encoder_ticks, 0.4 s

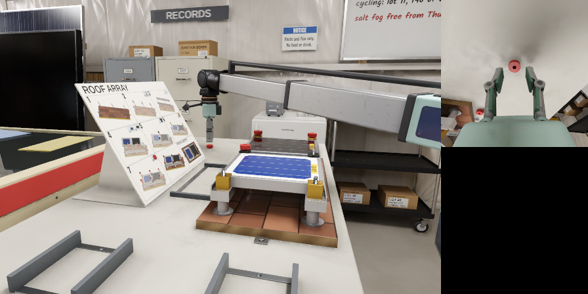R joints -62 96 292 292 0 -96 128, 534 918 926, 0 0 -100, 91 42 0, 44. Torso joints 557. Base. Camera -542 378 1157, 89 41 -22, 42 -91 0
1340,3138,292,292,2048,956,3499,44,557,0,0,2048

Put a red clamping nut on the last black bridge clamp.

1340,3120,291,291,2048,974,3499,44,557,0,0,2048
